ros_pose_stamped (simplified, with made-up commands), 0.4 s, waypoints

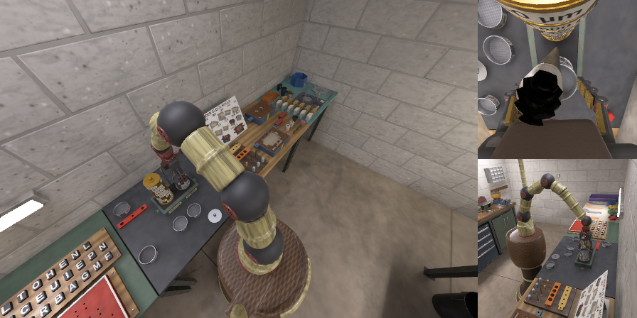R 625 -25 146, -1 0 -100, 100 0 -1, 78. Base. Camera 28 133 961, 39 -47 -79, -77 -64 0
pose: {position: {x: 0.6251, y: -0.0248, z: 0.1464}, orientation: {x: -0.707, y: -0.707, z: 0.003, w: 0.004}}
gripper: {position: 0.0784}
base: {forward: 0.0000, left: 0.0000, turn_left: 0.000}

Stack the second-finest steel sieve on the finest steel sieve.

pose: {position: {x: 0.6254, y: -0.0248, z: 0.1418}, orientation: {x: -0.707, y: -0.707, z: 0.000, w: 0.000}}
gripper: {position: 0.0956}
base: {forward: 0.0001, left: -0.0003, turn_left: 0.000}
